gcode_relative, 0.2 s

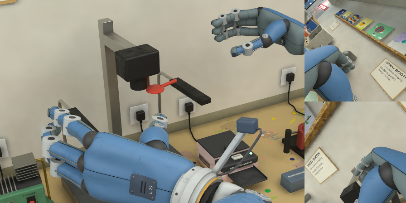R 517 -686 1550, 82 55 -18, 58 -79 23, 113, tips 27 5 198, 37 143 200, 7 145 200, -22 145 194. L 585 -44 1616, 57 -81 -10, -81 -55 -18, 154, tips 26 17 196, 37 -167 199, 7 -168 200, -22 -169 194. Camera 243 594 2029, 33 -82 -46, -93 -35 -4

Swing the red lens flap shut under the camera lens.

T1 G91 G1 X10.7 Y-1.2 Z-14.1 A-7.1 B2.6 C-1.4 S92.0
T1 M100 (thumb) 0.0 5.8 -0.5
T1 M100 (index) 0.0 -6.9 -0.1
T1 M100 (middle) 0.0 -8.2 0.0
T1 M100 (ring) 0.0 -8.3 0.0
